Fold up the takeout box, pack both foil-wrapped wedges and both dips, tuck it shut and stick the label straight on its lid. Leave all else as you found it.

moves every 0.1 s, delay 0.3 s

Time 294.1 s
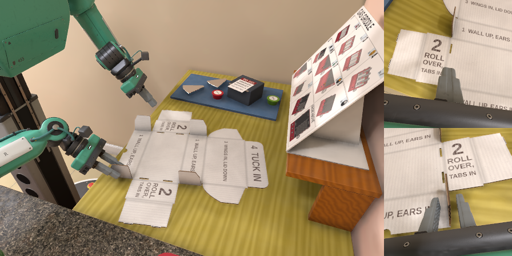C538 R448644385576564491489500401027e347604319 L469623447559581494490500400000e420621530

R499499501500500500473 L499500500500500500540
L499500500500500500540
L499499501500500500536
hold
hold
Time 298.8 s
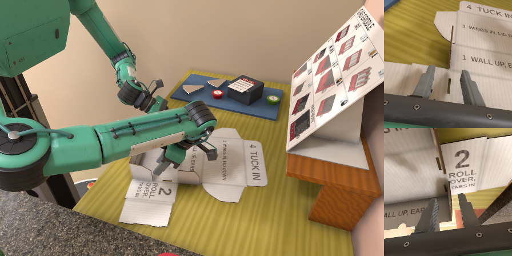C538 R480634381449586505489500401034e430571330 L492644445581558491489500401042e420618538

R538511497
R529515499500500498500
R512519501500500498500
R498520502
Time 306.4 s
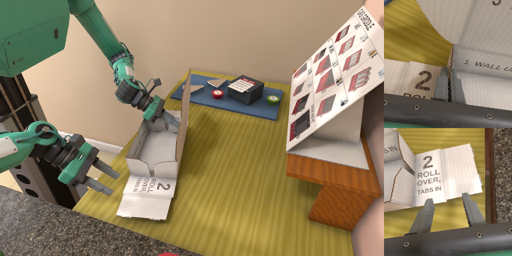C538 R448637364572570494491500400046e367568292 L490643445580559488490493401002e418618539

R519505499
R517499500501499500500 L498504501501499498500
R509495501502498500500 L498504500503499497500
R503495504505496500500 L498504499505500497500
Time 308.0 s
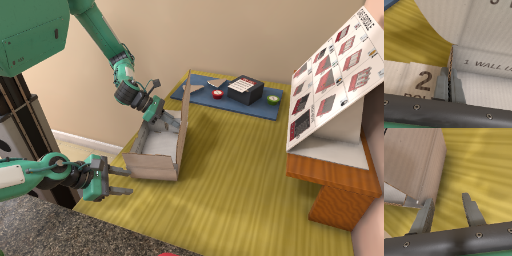C538 R459642373567564538522532408046e369563290 L489643444581559492491499400002e419619537

R511479500506507511500
R510482506506507511500
R510488515506507511500
R511495521505505509500
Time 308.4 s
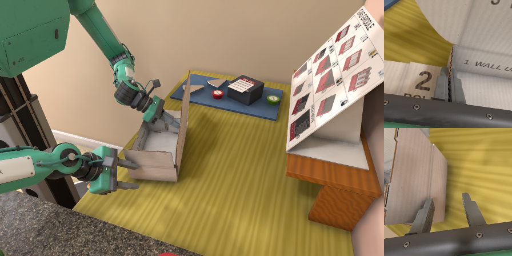C538 R464634372560569539509543410046e377553289 L489643444581559492491500400002e419619537

R511502523
R511508521500501502500
R512512519498500501500e526511513
R512513516493499502500
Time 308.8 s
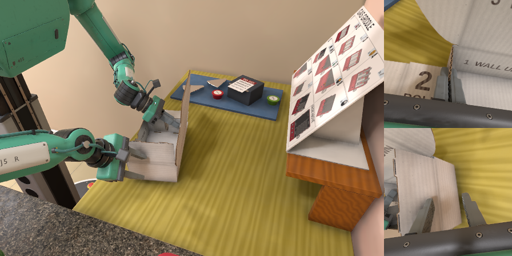C538 R469629377553575540493551414046e387549290 L489643444581559492491500400002e419619537

R511510513486499503500
R510508508482500503500
R509508504480500501500
R508509501480501499500
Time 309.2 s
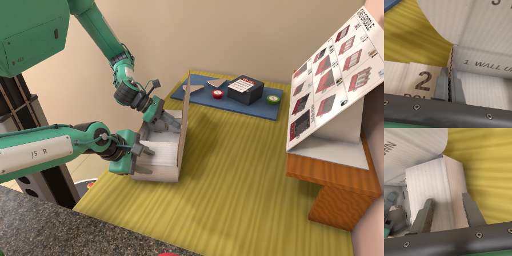C538 R473633384551578538492548413046e397553295 L489643444581559494492501400002e419619536

R508510500480501498500e530506522
R506509499484501498500e524504518
hold
hold
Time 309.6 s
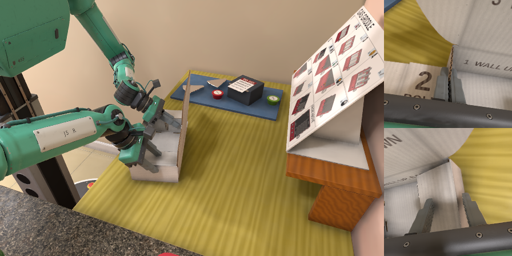C538 R477636387549586516491523403047e410554303 L489643444581559493491501400002e419619536

R499501498499500500500
hold
R502504498496500499500
R507510498490499498500
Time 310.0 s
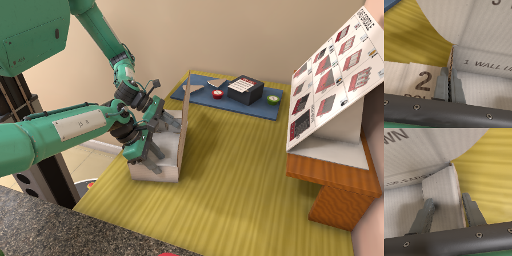C538 R479638387551586504491510401047e416555307 L489643444581559493491501400002e419619537

R509516497488498498500
R508518496490499499500
R505516494492500500500
R503513493493500500500
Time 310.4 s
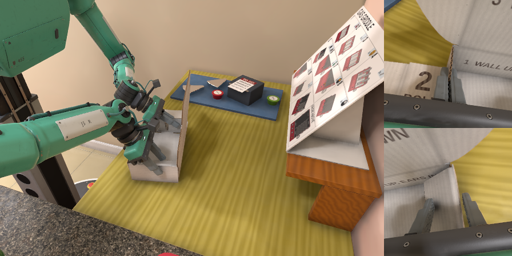C538 R480640386552586499492504400047e418556309 L489643444581559493491501400002e419619537

R501509495
R500504498498500500500
Re503498502
hold
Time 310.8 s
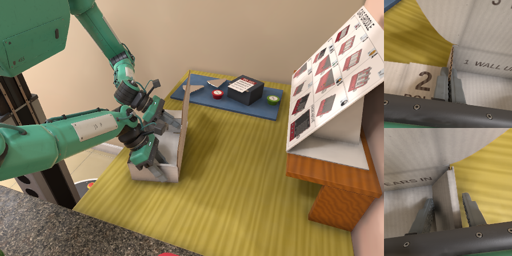C538 R483646384552584489493491401047e422559314 L489643444581559493491501400002e419619537

hold
R499498497500500500462
R499497495
R500497495
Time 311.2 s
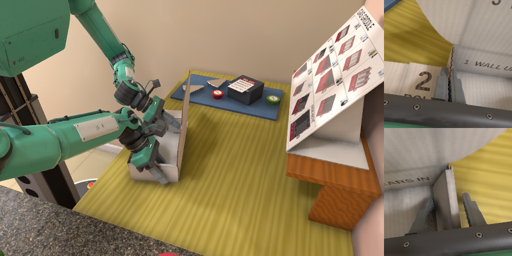C538 R483647384552584488493490401047e423559315 L489643444581558493491501400002e419619537

hold
hold
hold
R500500500497501500497
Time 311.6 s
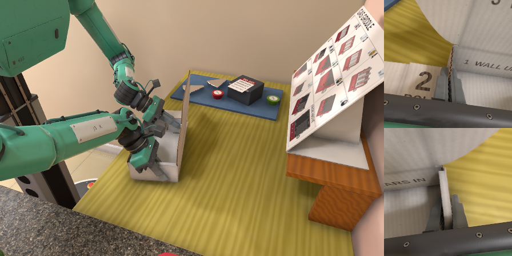C538 R483646382552584489494491401012e421558313 L489643444581558492490500400002e419618537

R500500500497501500497
R500500500497500500497
R500500500497500500497
R500500500497501500497
R500500500497501500497
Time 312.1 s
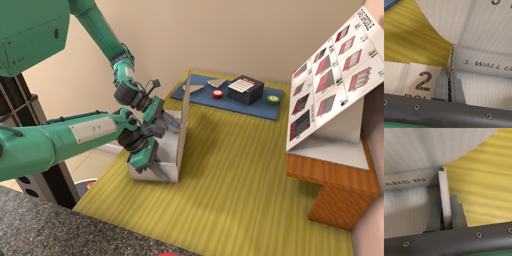C538 R483646382552585490494492401011e421558313 L489643444581558492491500400002e419619537

R500501501498501500497
R500505501501500500497
R500509501504500500497
R500512502504501500500
R500515501503501500500
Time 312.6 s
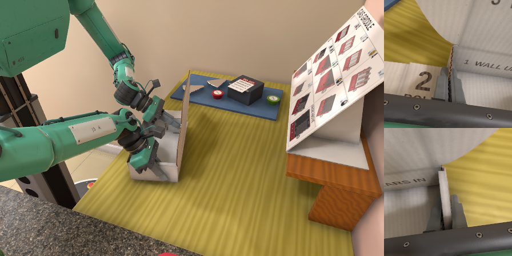C538 R483647382552585491493493400011e421559313 L489643444581558492491500400002e419619537

R500517501e500507503
R500518501
R500518501
hold
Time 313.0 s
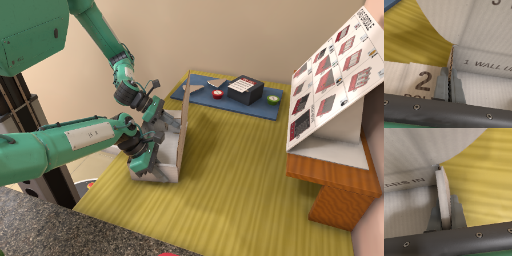C538 R483648383553585496492500400010e418560311 L489643444581558493491501400002e419619536

hold
hold
R501508501501498498496 L499504500499500498540
R501500501 L498502501499500499540
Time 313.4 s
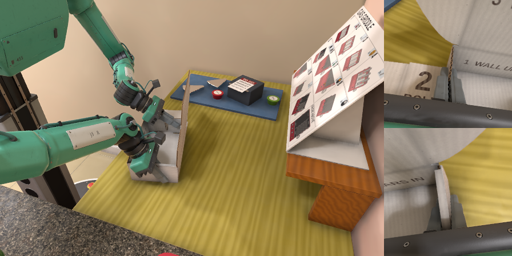C538 R483649383551586495492499400010e419560312 L489643444581558493491501400002e419618536

R501498501500499497500 L493492502499500500540
R501498501 L485479506500499500500
R500498501500500497504 L476468511500498501500
L471467516500498503500e494498509
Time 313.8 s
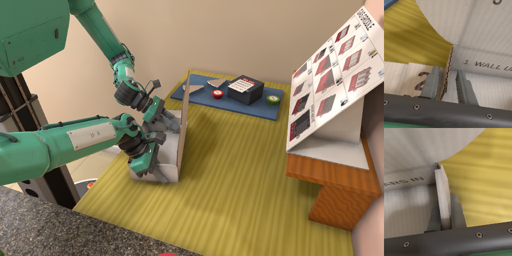C538 R483649383551586496493500400009e419560311 L489643444580559493491500400039e419619537

R501500499500501499500 L470479525500500505500e492494521
R504501497500503499500 L475494532501502505500e490488534
R508500495500505499500 L482501535501504505500
R510500494500506498500 L489501534501506504500
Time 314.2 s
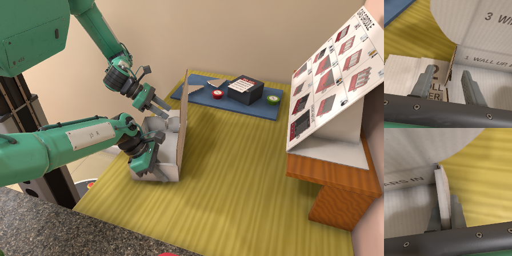C538 R483648383552585496493500400009e418560311 L479631449578562494492500400046e416619539

R509500494500505499500 L493501528501506503500
R507500496500504499500e504499503 L495501520500504503500
L497500511
R501500499
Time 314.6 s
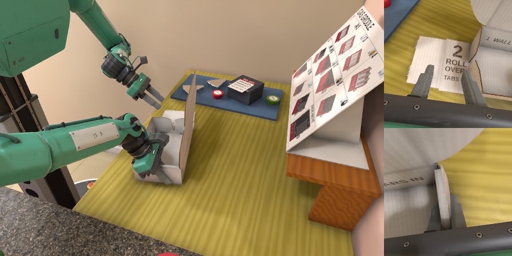C538 R486649381551585493486500401009e419560312 L472631463573568490486500401046e412611556

hold
hold
hold
hold
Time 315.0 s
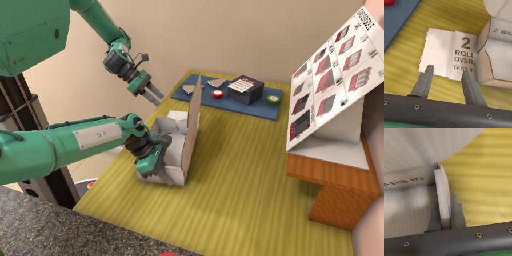C538 R488649380551586491483500401009e420560312 L471631468571569488483500401046e412606563

L500500499
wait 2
L499500500
hold
L499501500
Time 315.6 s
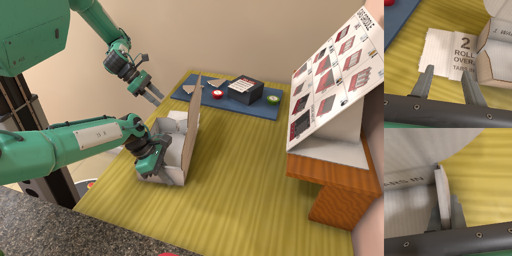C538 R488649380551586491483500401009e420560312 L472632467571569488484500401046e412607563

R500500500502500498500 L497508501
R500500500503500498500 L495517502
R500500499505500497500 L492526504501499501500e493499504
R500500499506499497500 L491532505e492499504
R500500499506500497500 L494531504
R499500499504500498500 L498527503500500501500
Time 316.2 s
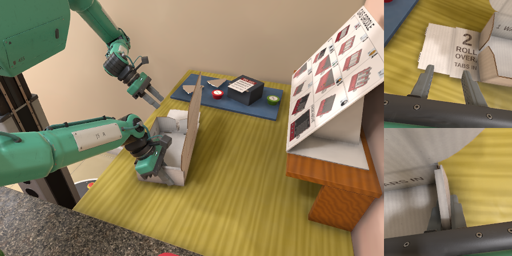C538 R488649380551586493483502402009e419560312 L471635468571569488484500401046e410607564

L506517500
L514508498
R500501500501499499500 L517502497
L515499498
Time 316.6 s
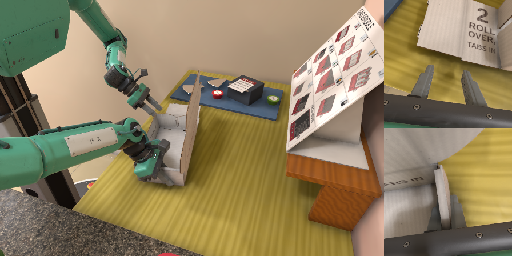C538 R488648379553585500483510402009e416560309 L469648469570570489484500401046e406607565

R500500500498500498500 L509496498499501500500
R500500500495500499500 L503495497497503500500
R500500501494500499500 L500496494493507501500
R500500501494500499500 L501497490490510502500e509485516
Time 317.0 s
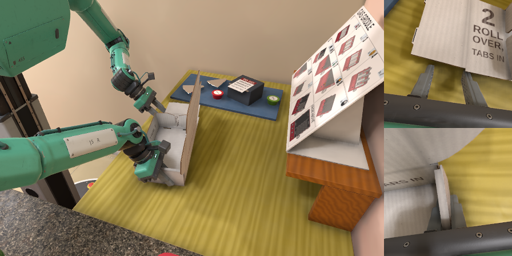C538 R488649380552585501483511402009e415560309 L475650469570571489484500401046e409607563

R499500502494499499500 L500496486488511502500e511485514
R499501502494499500500 L499493482488512502500
L499486481488512501500
R499500502 L501481483488512501500
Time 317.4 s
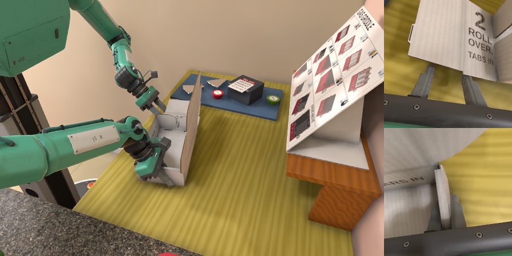C538 R488649379552585495483505402009e418560311 L476649466567570477476491403045e412604567

L503485485490510501500
L505491487492507502500
L508491492494502506500
L512486496495497510500
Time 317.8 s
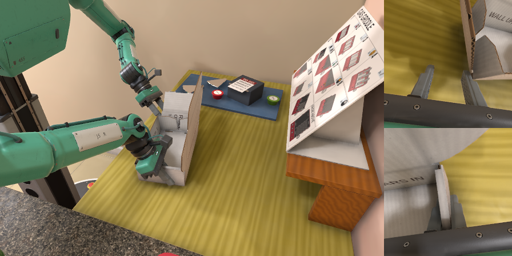C538 R488649380551586493483502402010e419560312 L477645459560566455461475412046e416598572

L513481499496494512500
L512480499497493512500
L511479498497493512500
L509480495496493512500
